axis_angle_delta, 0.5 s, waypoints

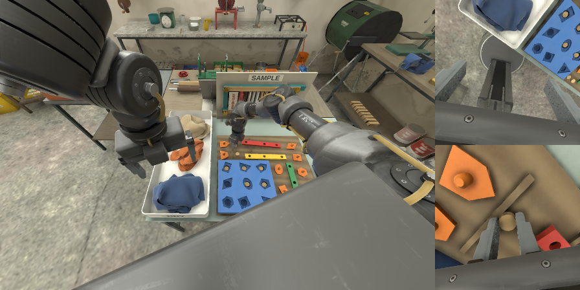R 587 -341 28, 0 0 -100, 53 -85 0, 24. L 316 19 480, 0 0 -100, 0 -100 0, 110. Camera 118 -28 788, 54 -22 -81, -38 -93 0

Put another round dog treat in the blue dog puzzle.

right position: -0.2 0.1 1.8; rotation: -0.72 0.17 0.67 0.2; gripper: 2.1
left position: 0.0 -0.1 0.0; rotation: 0.00 0.11 -0.99 0.2
